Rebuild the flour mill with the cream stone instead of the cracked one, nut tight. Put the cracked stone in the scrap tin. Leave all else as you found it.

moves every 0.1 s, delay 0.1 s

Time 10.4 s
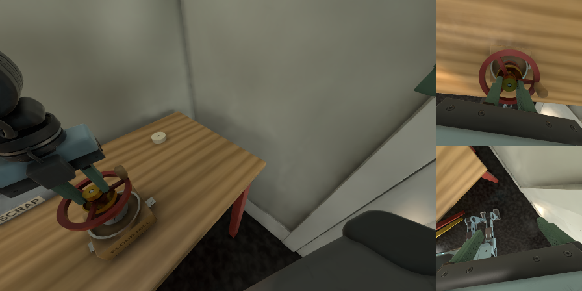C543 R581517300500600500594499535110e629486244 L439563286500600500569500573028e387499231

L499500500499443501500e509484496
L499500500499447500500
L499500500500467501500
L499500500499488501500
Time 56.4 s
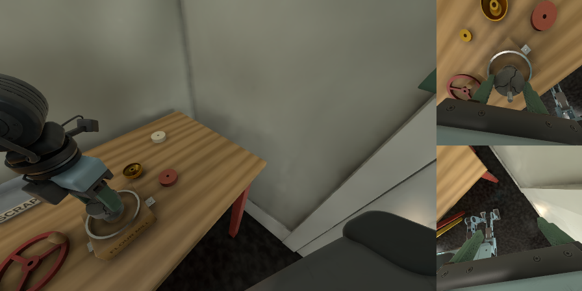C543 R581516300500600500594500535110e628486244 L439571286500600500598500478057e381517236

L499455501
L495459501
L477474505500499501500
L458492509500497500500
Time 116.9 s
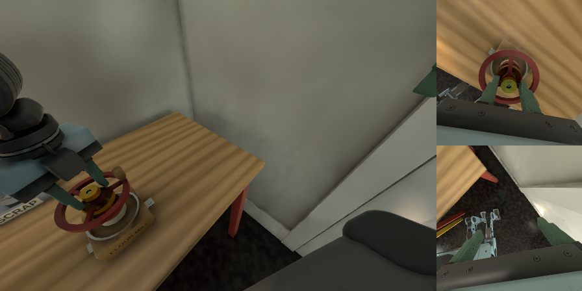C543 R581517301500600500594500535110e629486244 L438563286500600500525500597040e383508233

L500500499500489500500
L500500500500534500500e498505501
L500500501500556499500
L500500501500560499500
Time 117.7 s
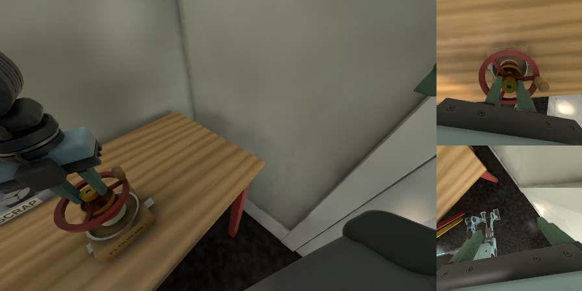C543 R581517301500600500594500535110e628486244 L438563286500600500593500538028e382512234

L500500500500560499500
L500499500500560499500e498508502
L500499500500560499500
L500499500500561499500
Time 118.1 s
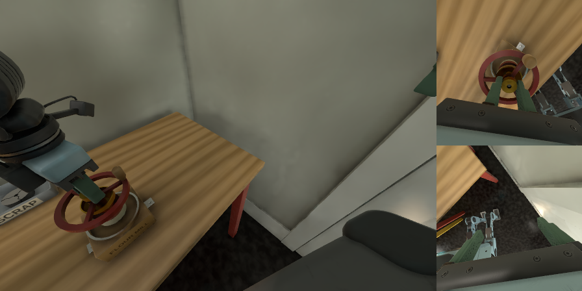C543 R581517301500600500594500535110e629486244 L438564286500600500588500452028e381516236

L500499500500561499500e499508502
L500499500500560499500
L500499501500560499500
L500499501500560499500e500507503
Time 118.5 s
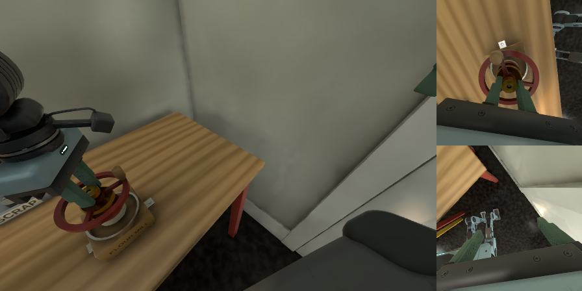C543 R581517300500600500594500535110e629486244 L438563286500600500517500401028e380520237

L500499501500560499500
L500499501500560500500
L500499501500561500500e500508503
L500499501501561499500
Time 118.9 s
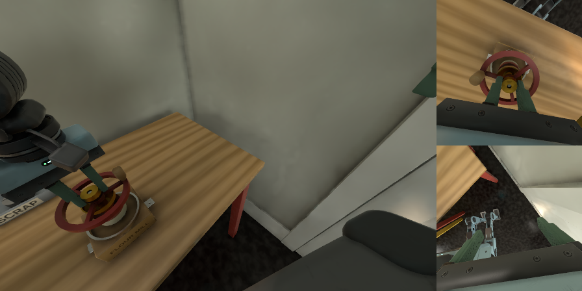C543 R581518301500600500594500535110e629486244 L438564286500600500434500425028e380525238

L500499501501560499500e500507502
L500499501501560499500
L500499501500560499500e501505502
L500499501500557500500
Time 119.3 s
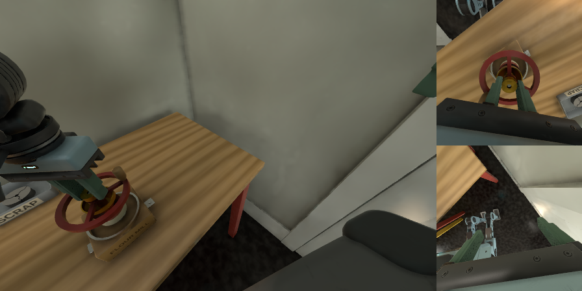C543 R581518301500600500594499535110e629486244 L438564286500600500400500505028e380528239

L500499501501536500500
hold
L500499501500502500500
hold
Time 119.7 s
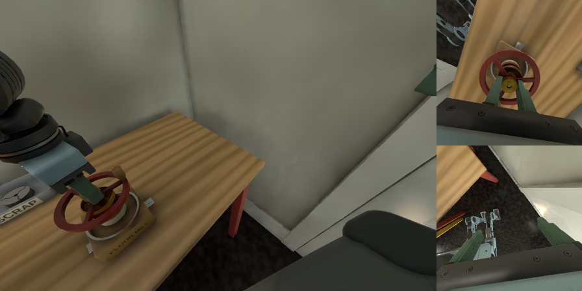C543 R581517300500600500594500535110e629486244 L438564286500600500411500546028e380529240

hold
L500499501500475500512e499490496
L500499501500450500500
L500499501500439500500e500487496
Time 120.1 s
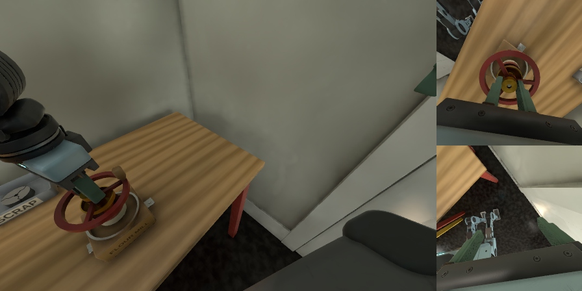C543 R581517301500600500594499535110e629486244 L438564286500600500403500524035e380528239

L501501499500439500500
L500500499500440500500
L500501500499440500500
L500500501499439500500e501491498
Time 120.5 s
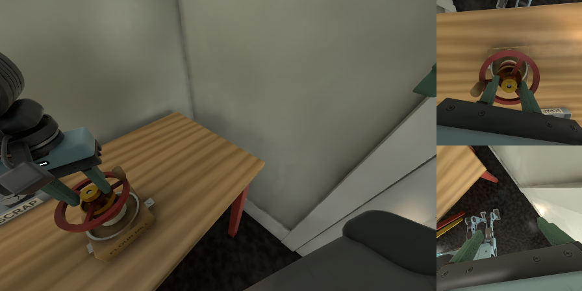C543 R581517301500600500594500535110e629486244 L438564286500600500421500439040e380524238

L500500500500440501500
L500500499500440501500e501490497
L500500500500440500500
L500500500500439500500e501491497
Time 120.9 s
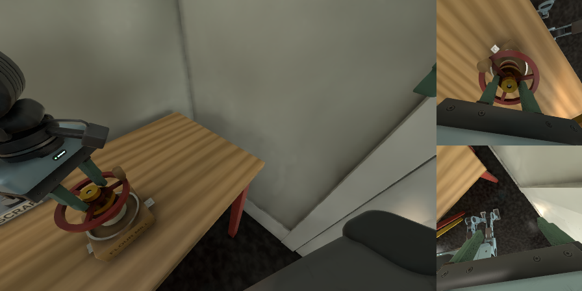C543 R581517301500600500594500535110e629486244 L438564286500600500498500400040e380520237

L500500500500439500500
L500500500500440501500e502489497
L500500500499440501500
L500499500500440500500
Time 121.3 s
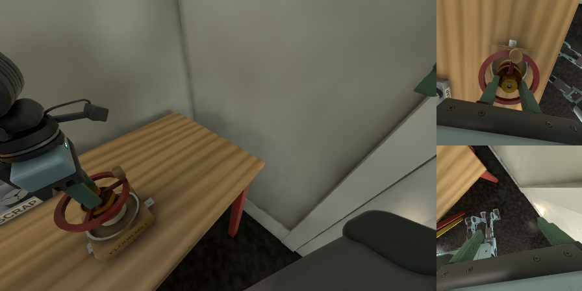C543 R581517300500600500594500535110e629486244 L438563286500600500577500436040e381516235

L500500500500440500500e501490496
L500500500500440500500
L500500500500440501500e503488497
L500500500499439501500
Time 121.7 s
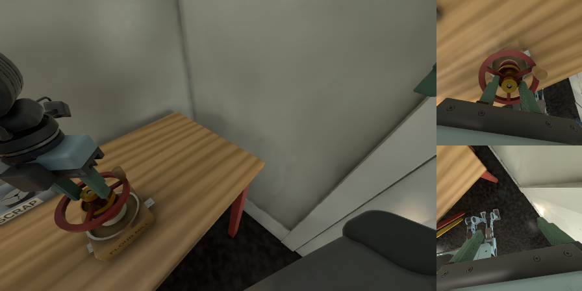C543 R581517301500600500594499535110e629486244 L438564286500600500598500520040e381512234

L500500500499439500500e503488496
L499500500500440500500
L499500500500440501500
L500500500500440501500e505487497
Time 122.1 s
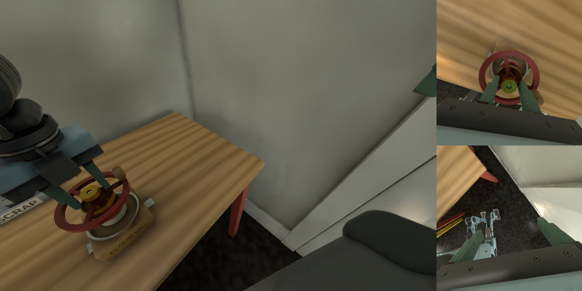C543 R581517301500600500594500535110e629486244 L438564286500600500545500589040e383507233

L501500500500448501480
L501500500500490500500e497508502
L500500500500534499500
L500500501500556499500
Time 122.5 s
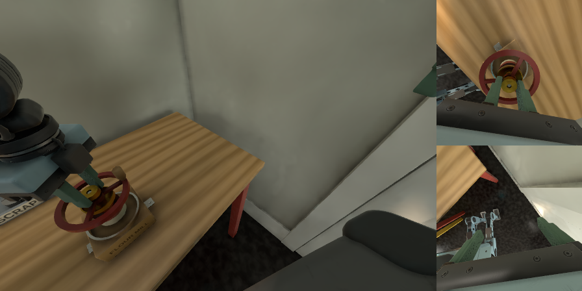C543 R581517301500600500594500535110e628486244 L438564286500600500507500600029e383505232

L500500500500561500500
L500500500500561499500e497509502
L500500500500561499500
L500500500501561499500
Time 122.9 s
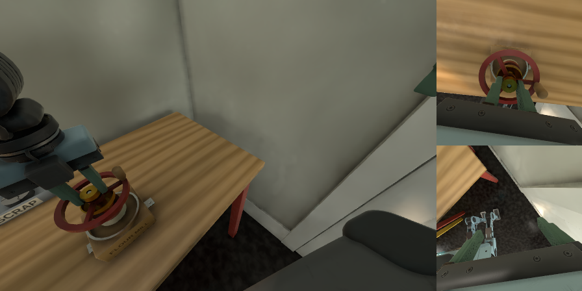C543 R581517301500600500594500535110e629486244 L438564286500600500582500558029e382511234

L500500501501560499500
L500500500500557499500e499506502
L500500500500554499500e500500500
L500500500500555499500
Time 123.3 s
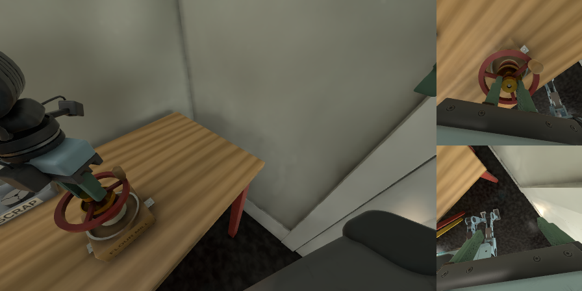C543 R581517301500600500594500535110e629486244 L438564286500600500597500475029e381515235

L500500500500558499500
L500500500500560499500e498510502
L500500500500560499500
L500500500500560499500e499508502
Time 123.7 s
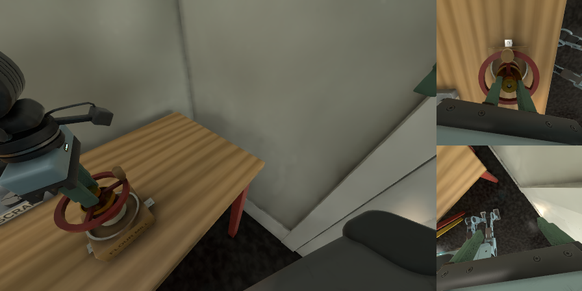C543 R581517301500600500594500535110e629486244 L438564286499600500544500410029e381518236

L500500500500560499500
L500500500500560499500
L500500500500560499500e500506502
L500500500500561499500
